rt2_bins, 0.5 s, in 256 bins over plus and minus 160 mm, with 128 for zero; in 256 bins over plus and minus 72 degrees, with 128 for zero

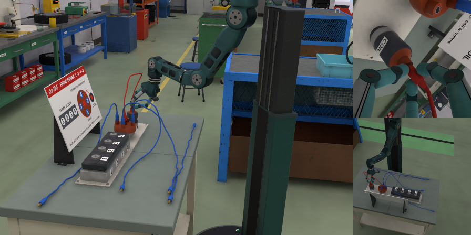R 479 -353 986, 67 -18 -72, 69 -19 69, 17, tips 0 -15 152, 15 9 153, -16 9 153. Base. Camera 806 1680 1659, -25 -91 -34, -97 25 3

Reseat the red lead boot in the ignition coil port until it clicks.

0 128 128 128 128 128 128 255 128 135 124 116 122 120 143 121 120 128 128 128
